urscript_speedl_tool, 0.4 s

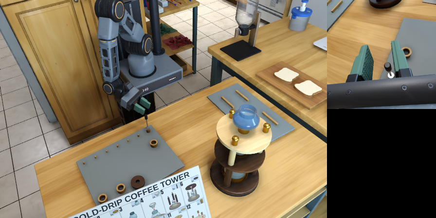R -139 809 862, 80 34 -50, -53 0 -85, 33. Base. Camera 1837, -5 69 72, 100 7 0

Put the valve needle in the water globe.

speedl(in_tool([-0.066, 0.009, 0.022, 0.00, 0.00, 0.00]), a=5)
rq_move(165)
set_base([0.000, 0.000, 0.000])
